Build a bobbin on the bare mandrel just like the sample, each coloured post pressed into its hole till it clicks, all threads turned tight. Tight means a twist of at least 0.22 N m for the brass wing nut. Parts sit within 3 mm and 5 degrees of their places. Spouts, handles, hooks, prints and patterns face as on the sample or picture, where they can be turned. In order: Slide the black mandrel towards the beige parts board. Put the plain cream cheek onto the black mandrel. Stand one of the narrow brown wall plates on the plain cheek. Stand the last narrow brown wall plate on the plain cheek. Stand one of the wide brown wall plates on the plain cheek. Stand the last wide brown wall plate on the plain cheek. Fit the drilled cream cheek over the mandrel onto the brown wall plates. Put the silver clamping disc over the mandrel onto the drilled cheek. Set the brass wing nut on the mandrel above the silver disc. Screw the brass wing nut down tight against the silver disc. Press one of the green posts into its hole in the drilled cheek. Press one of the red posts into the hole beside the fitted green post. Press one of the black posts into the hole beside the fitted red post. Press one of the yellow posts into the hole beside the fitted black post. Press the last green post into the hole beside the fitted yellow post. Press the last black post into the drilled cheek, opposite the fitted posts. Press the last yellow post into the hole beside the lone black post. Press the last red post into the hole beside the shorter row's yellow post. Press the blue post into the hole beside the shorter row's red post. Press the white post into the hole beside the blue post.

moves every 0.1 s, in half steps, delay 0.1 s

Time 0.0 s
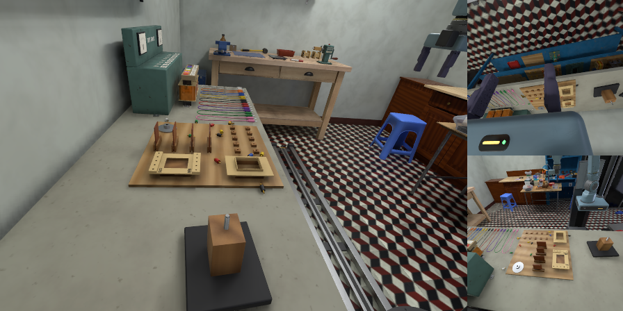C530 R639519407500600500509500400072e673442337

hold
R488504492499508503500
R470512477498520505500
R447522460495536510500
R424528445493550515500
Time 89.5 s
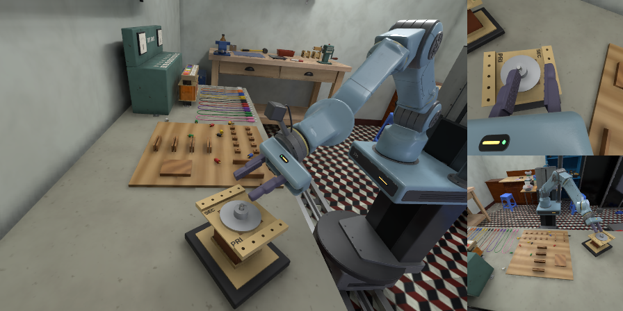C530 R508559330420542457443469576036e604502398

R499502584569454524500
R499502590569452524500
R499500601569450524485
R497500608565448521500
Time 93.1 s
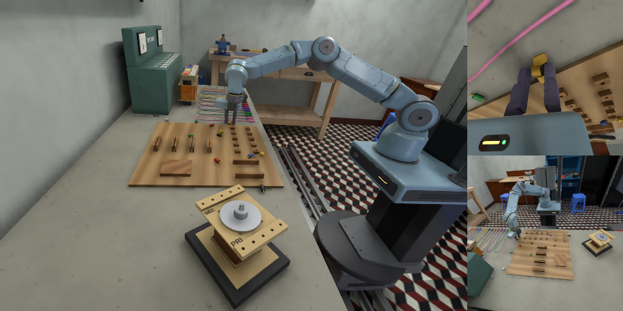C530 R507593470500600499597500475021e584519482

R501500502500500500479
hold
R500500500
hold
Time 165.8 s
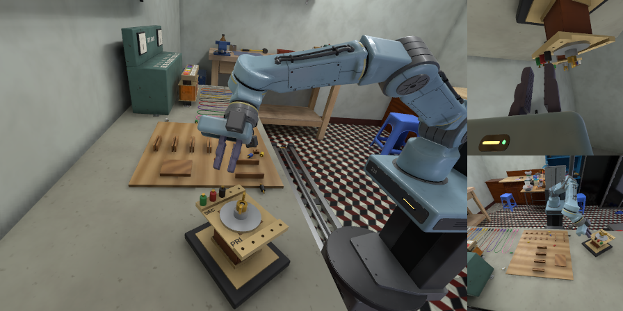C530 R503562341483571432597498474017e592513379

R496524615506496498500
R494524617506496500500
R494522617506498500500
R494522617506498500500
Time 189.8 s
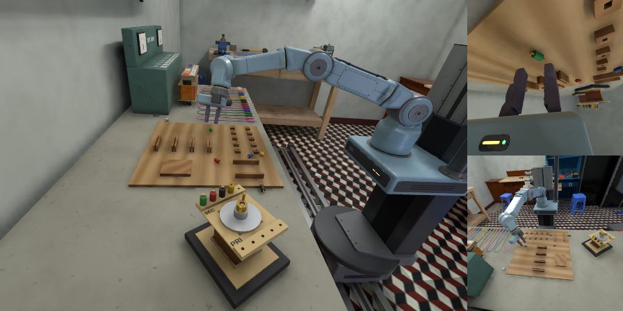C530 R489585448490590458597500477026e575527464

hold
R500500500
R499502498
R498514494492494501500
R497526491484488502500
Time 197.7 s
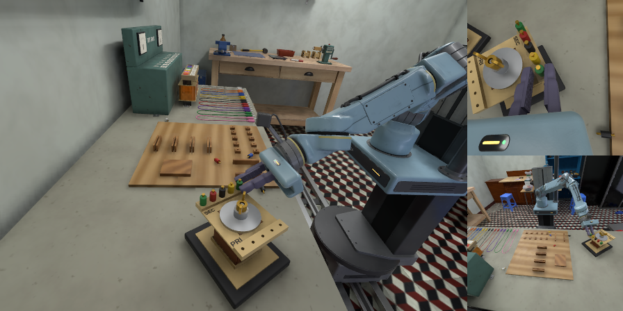C530 R509567336417547470467500594017e620513383

R507470512490506485500
R512498521481514471500
R517518530469524456500
R528530534462530444500
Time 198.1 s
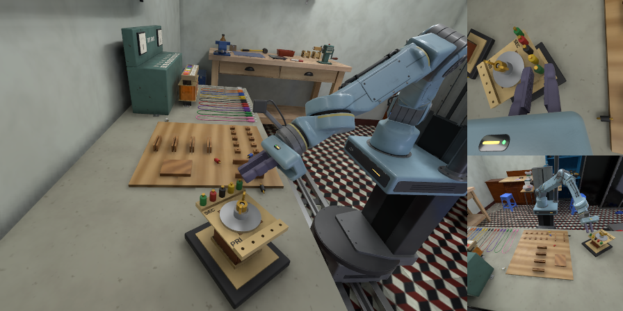C530 R511563339423556471475516596017e616505391

R532534539462536437500
R534534539466540436500
R534536541469546435500
R533536543474550435500
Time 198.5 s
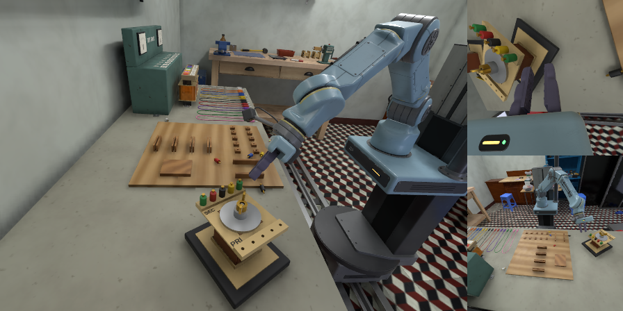C530 R518570348446579471517544588017e607499406

R534536541478552436500e475510524
R534534541483552438500
R536534540489556436500
R532530541494556438500
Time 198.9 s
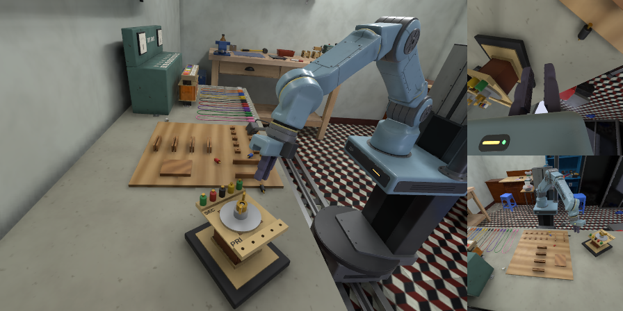C530 R525578357478594473569535564017e601501412

R530528536499552445500
R526526531502542454500
R518526521503526469500
R508528510503514484500
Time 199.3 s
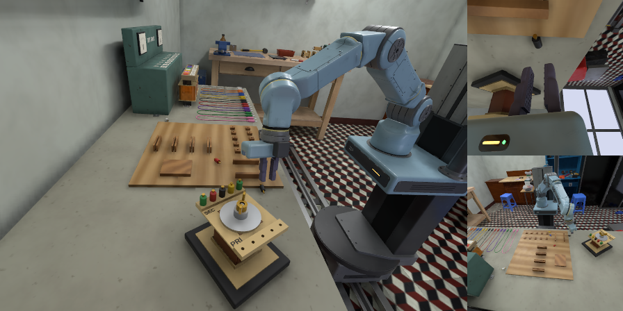C530 R532584364506597475594503533017e596506415

R501518504
hold
hold
hold
R494512496499488503500
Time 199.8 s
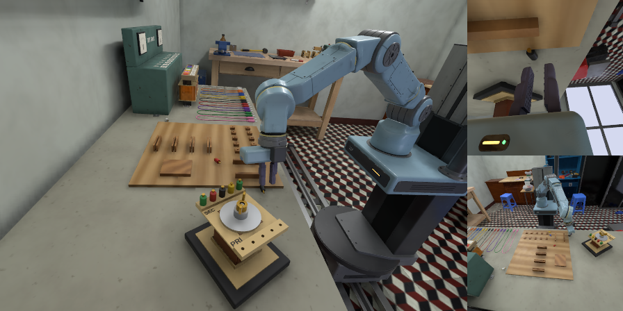C530 R532587365509596475595499530017e594509415

R492524495499480503500
R492528496500482500500
R495520498500490500500
R497516499498496501500
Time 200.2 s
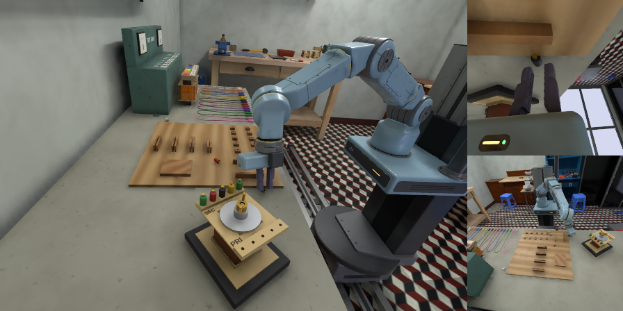C530 R531591364511596476592500540017e592513415

R500516500
R500510500
hold
R499504498500500500492
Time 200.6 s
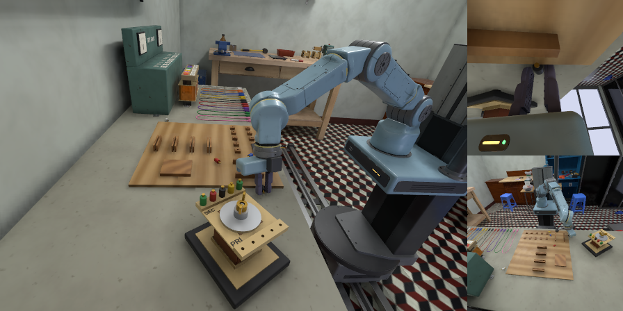C530 R531593364511596475591500541017e591515415

R499504498500500500492
R499504498500500500492
R500504500500500500494
R500504500500500500495
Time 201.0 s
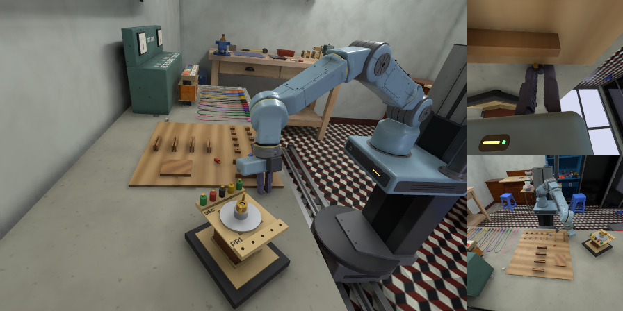C530 R530593364511596475591500541011e591515415

R500504500500500500495
hold
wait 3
R500492500
R500482500
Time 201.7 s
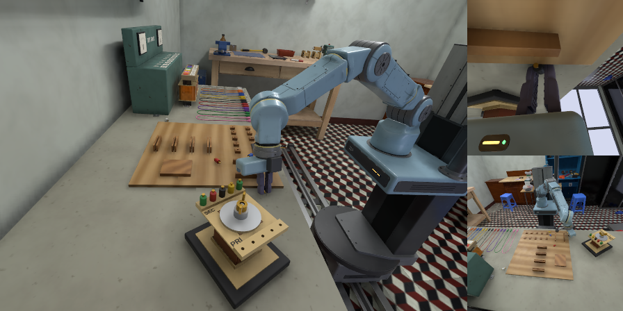C530 R531593364511596475591500542010e591515415

R500476500
R500480500
R500488500
hold
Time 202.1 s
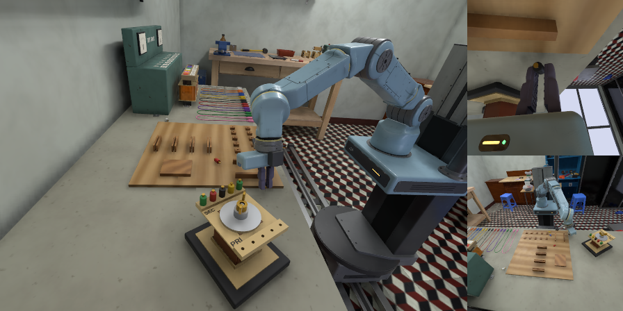C530 R530589364511596475591500541010e592513415

hold
hold
R506500483
R515498465
R523496442
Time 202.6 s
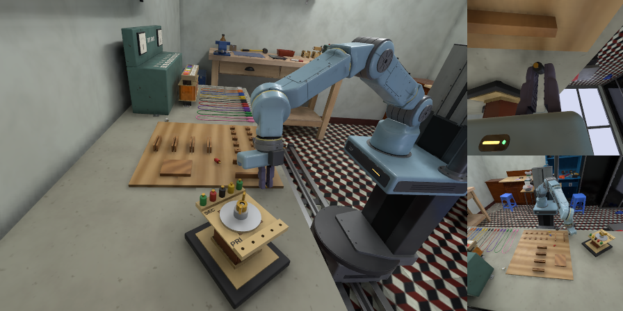C530 R531589363511596475591500541010e592513414

R529496428
R533496417
R534494415
R529496428
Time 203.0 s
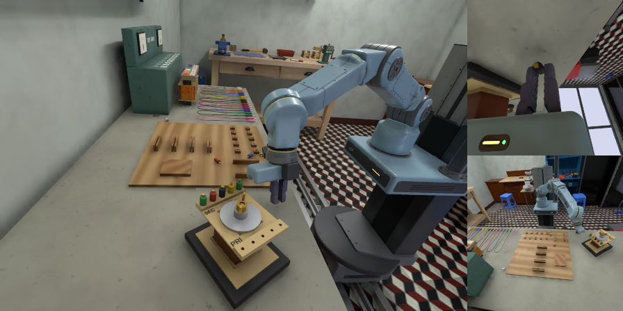C530 R537588347511596476591500541010e595517406

R520500446
R512508470
R505514485
R500512496
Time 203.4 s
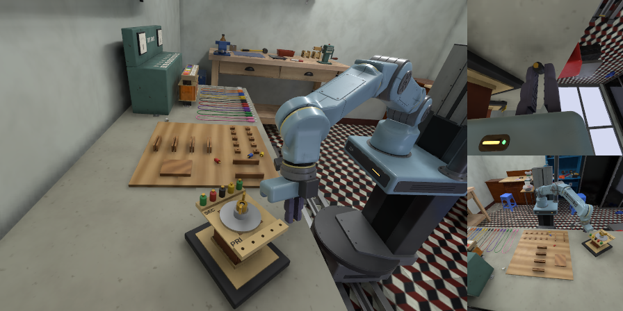C530 R542588335511596476591500541010e598522399

hold
hold
hold
R500512500
